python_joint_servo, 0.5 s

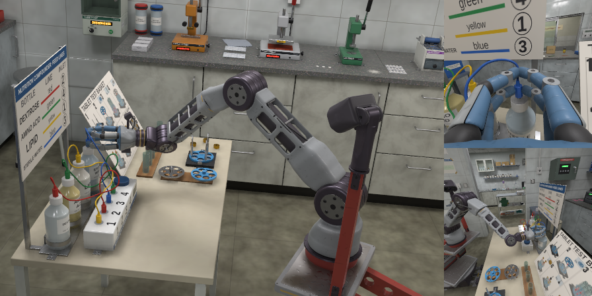R joints 5 49 87 130 61 -56, 1138 95 206, 79 61 4, 61 -79 -4, 0, tips 18 -3 146, 18 6 147, -18 13 146, -18 -12 146. Torso joints 330. Base. Camera -1 1514 1025, 38 -82 -42, -89 -45 7
arm.servo_j([0.090, 0.854, 1.525, 2.266, 1.073, -0.971])
arm.gripper.move(0.000)
arm.move_thumb(0.018, -0.003, 0.146)
arm.move_index(0.018, 0.006, 0.147)
arm.move_middle(-0.018, 0.013, 0.146)
arm.move_ring(-0.018, -0.012, 0.146)
torso.move(0.330)
base.move(0.000, 0.000, 0.000)

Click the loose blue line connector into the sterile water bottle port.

arm.servo_j([0.090, 0.876, 1.525, 2.271, 1.081, -0.985])
arm.move_thumb(0.018, 0.020, 0.131)
arm.move_index(0.018, -0.030, 0.123)
arm.move_middle(-0.018, -0.021, 0.126)
arm.move_ring(-0.018, 0.021, 0.126)
